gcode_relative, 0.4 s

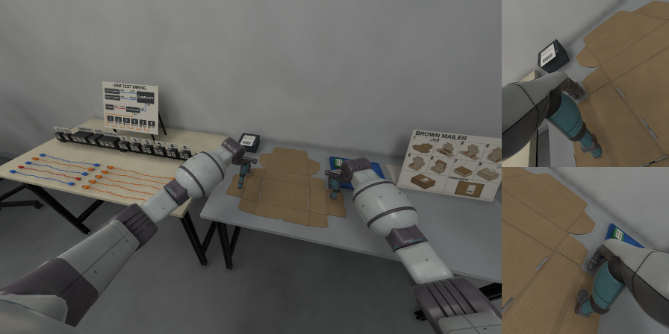R 856 -232 8, -15 0 -99, 99 0 -15, 32, tips 24 22 137, 24 94 138, 8 54 93. L 831 221 30, -15 1 -99, -99 0 15, 119, tips 21 14 152, 30 -130 154, 6 -130 154. Base. Camera 167 20 719, 73 18 -66, 24 -97 0

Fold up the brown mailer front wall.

T1 G91 G1 X-14.4 Y-3.8 Z0.3 A0.0 B0.0 C0.0 S32.3
T1 M100 (index) -1.0 0.6 -0.1
T2 G91 G1 X-19.6 Y2.9 Z0.9
T2 M100 (middle) 0.1 -1.1 0.4
